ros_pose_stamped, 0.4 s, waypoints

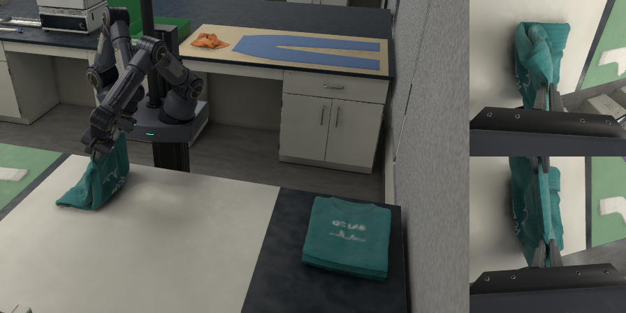R 386 -4 189, 21 -41 -89, 0 -91 42, 6. L 519 -4 188, -21 -41 -89, 1 -91 42, 5. Base. Camera 1819 888 1128, -82 -22 -53, -26 96 0
right_pose: {position: {x: 0.3859, y: -0.0037, z: 0.1893}, orientation: {x: 0.971, y: 0.024, z: 0.103, w: 0.214}}
right_gripper: {position: 0.0064}
left_pose: {position: {x: 0.5191, y: -0.0039, z: 0.1884}, orientation: {x: 0.972, y: -0.019, z: -0.104, w: 0.212}}
left_gripper: {position: 0.0048}
base: {forward: 0.0000, left: 0.0000, turn_left: 0.000}

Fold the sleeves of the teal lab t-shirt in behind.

right_pose: {position: {x: 0.3853, y: 0.0414, z: 0.1438}, orientation: {x: 0.973, y: 0.030, z: 0.103, w: 0.206}}
right_gripper: {position: 0.0056}
left_pose: {position: {x: 0.5194, y: 0.0415, z: 0.1434}, orientation: {x: 0.973, y: -0.016, z: -0.101, w: 0.208}}
left_gripper: {position: 0.0000}
base: {forward: -0.0006, left: 0.0006, turn_left: 0.000}
